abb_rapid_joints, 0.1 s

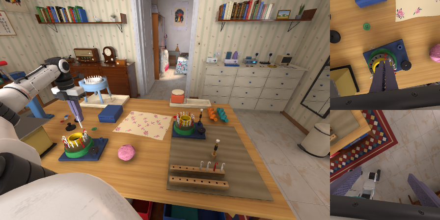R joints 129 46 -101 93 -62 107 -132, 432 -250 384, 0 0 -100, 0 -100 0, 128. L joints 109 102 -93 59 79 -102 -9, 205 764 185, 0 -2 -100, 57 -82 1, 3. Torso joints 380. Base. Head 46 32. Camera 133 64 572, 59 61 -52, 72 -70 0
T_ROB_R: MoveAbsJ [129.3,46.2,-100.5,92.7,-61.8,106.6,-131.8], vmax, fine, tool0;
T_ROB_R: g_MoveTo 128.0;
T_ROB_L: MoveAbsJ [109.2,102.3,-93.0,59.2,79.0,-102.0,-9.2], vmax, fine, tool0;
T_ROB_L: g_MoveTo 2.8;
Set_torso [380.4];
Set_base [0.0,0.0,0.0];
Set_head [45.7,31.6];

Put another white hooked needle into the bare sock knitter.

T_ROB_L: MoveAbsJ [107.5,102.0,-98.4,55.4,82.2,-95.0,-11.7], vmax, fine, tool0;
T_ROB_L: g_MoveTo 0.0;
Set_head [45.6,31.7];
